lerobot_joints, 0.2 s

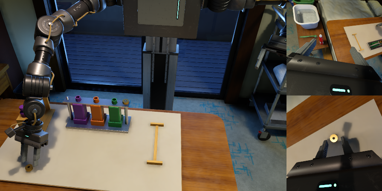R joints 83 28 -123 46 -37 1 -46, 743 -431 47, 44 -11 -89, -25 -97 0, 42. L joints 59 93 -45 129 -50 -1 -75, 479 428 347, 69 -34 -64, -42 -91 3, 110. Torso joints 783. Base. Camera 1289 56 820, -79 -9 -61, -12 99 1
{"right_j1.pos": 82.8, "right_j2.pos": 28.4, "right_j3.pos": -123.2, "right_j4.pos": 46.1, "right_j5.pos": -37.4, "right_j6.pos": 1.5, "right_j7.pos": -46.4, "right_grip.pos": 38, "left_j1.pos": 58.6, "left_j2.pos": 93.3, "left_j3.pos": -45.4, "left_j4.pos": 128.7, "left_j5.pos": -49.8, "left_j6.pos": -0.7, "left_j7.pos": -74.9, "left_grip.pos": 100, "t1.pos": 783.2, "forward.pos": 0.0, "left.pos": 0.0, "turn_left.pos": 0.0}

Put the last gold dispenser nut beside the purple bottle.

{"right_j1.pos": 80.3, "right_j2.pos": 25.8, "right_j3.pos": -123.7, "right_j4.pos": 39.6, "right_j5.pos": -36.0, "right_j6.pos": 4.4, "right_j7.pos": -47.6, "right_grip.pos": 38, "left_j1.pos": 58.6, "left_j2.pos": 93.3, "left_j3.pos": -45.5, "left_j4.pos": 128.7, "left_j5.pos": -49.7, "left_j6.pos": -0.7, "left_j7.pos": -74.9, "left_grip.pos": 100, "t1.pos": 783.3, "forward.pos": 0.0, "left.pos": 0.0, "turn_left.pos": 0.0}
